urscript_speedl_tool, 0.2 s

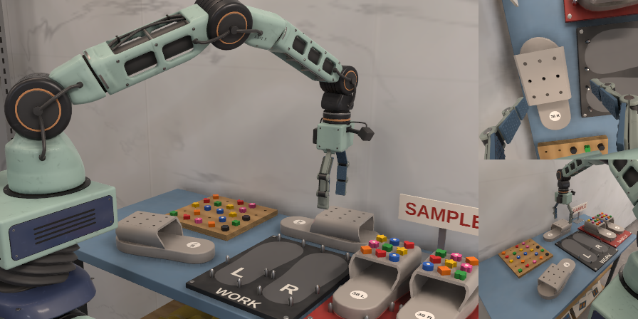R 221 415 1238, -2 100 -2, -48 -2 -88, 114. Base. Camera 536, 0 25 97, 100 1 0

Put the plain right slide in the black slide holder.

speedl(in_tool([0.010, -0.081, 0.038, 0.00, 0.01, 0.28]), a=5)
rq_move(44)
set_base([0.000, 0.000, 0.00])
